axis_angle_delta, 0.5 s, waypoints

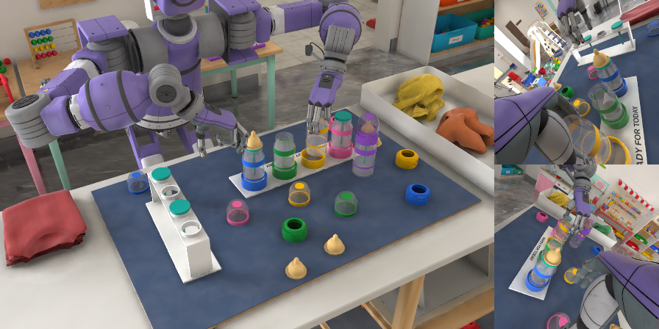R 441 -44 193, 0 1 -100, 22 98 1, 68, tips 15 5 124, 24 88 125, 6 88 125, -10 40 65. L 401 257 148, 1 1 -100, -61 80 0, 51, tips 15 -12 124, 24 -78 125, 7 -77 126, -10 -43 56. Base. Camera 1331 -419 841, -73 36 -58, 47 88 -4

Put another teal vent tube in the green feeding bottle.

right position: 5.3 -11.3 -3.5; rotation: -0.13 -0.04 0.99 5.8; thumb: 0.0 0.0 0.0; index: 0.0 -0.1 0.0; middle: 0.0 -0.1 0.0; ring: 0.0 0.0 0.1
left position: -1.4 -0.1 -0.2; rotation: -0.09 0.24 -0.97 2.0; gripper: 3.7; thumb: 0.0 -1.5 -0.2; index: 0.0 0.6 0.0; middle: 0.0 0.8 -0.2; ring: 0.0 0.0 0.0
base: 0.0 0.0 0.0
